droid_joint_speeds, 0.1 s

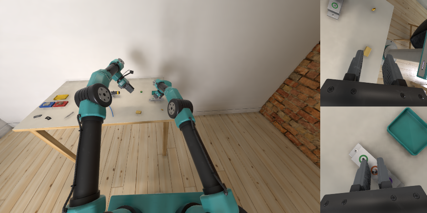R joints -14 78 31 5 50 -47, 904 11 49, 34 46 -82, 81 -59 0, 17. L joints -1 58 39 20 94 -72, 775 203 209, -17 -64 -75, -93 -14 34, 40. Camera 53 -3 687, 74 -2 -68, -3 -100 0

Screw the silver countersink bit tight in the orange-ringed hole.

[0.00, 0.00, 0.00, 0.00, 0.00, -0.01, 0.84, 0.00, 0.00, 0.00, 0.00, 0.00, 0.00, 0.57]
